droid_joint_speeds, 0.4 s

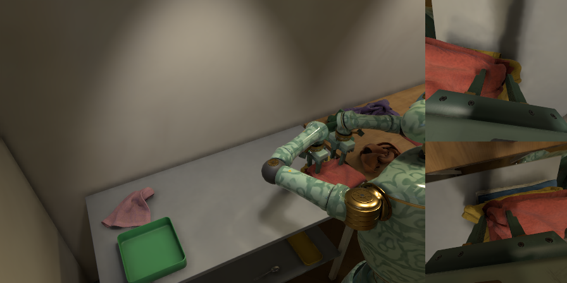R joints 81 23 -70 102 121 -126 28, 473 -63 95, -5 7 -100, -100 -1 5, 44. L joints 93 25 -85 101 120 -109 21, 479 64 97, -4 -7 -100, 100 1 -4, 44. Torso joints 242. Base. Camera -292 871 1152, 70 -30 -64, -43 -90 -6

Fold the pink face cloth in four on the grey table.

[0.01, -0.02, 0.01, -0.07, -0.02, -0.01, -0.05, 0.52, 0.00, -0.02, 0.01, -0.07, -0.01, -0.01, -0.04, 0.52, 0.000, 0.000, 0.000, 0.000]
